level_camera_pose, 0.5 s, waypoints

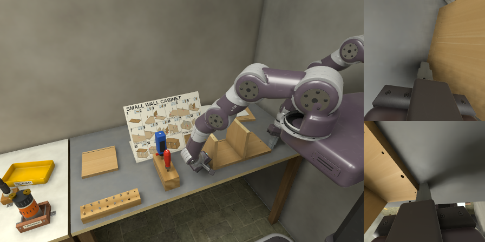R 482 842 953, -25 94 -21, 96 27 6, 0. L 112 841 810, 39 78 48, 74 -58 33, 0. Base. Camera 1659, -1 57 82, 100 2 0
R620711488475594479596527506000 L528710452539578548574442533000 B500500500

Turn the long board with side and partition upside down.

R618711487474594479596527506000 L531711453539578548574442533000
